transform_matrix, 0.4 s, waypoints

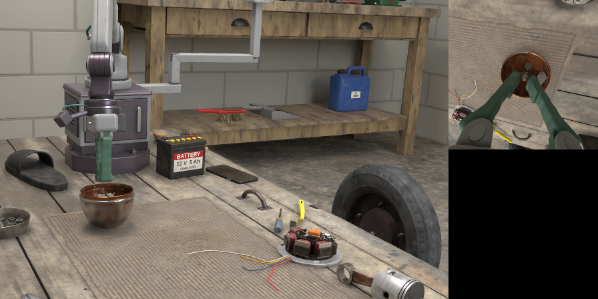R 462 -160 114, 17 -2 -98, -98 12 -17, 14. Camera 1611 -530 475, -85 47 -24, 48 88 5
matrix: -0.126 -0.977 0.172 0.462 -0.992 0.124 -0.022 -0.160 0.000 -0.173 -0.985 0.114; gripper: 0.014

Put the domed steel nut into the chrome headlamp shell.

matrix: -0.117 -0.978 0.171 0.466 -0.993 0.115 -0.020 -0.155 0.000 -0.173 -0.985 0.076; gripper: 0.010
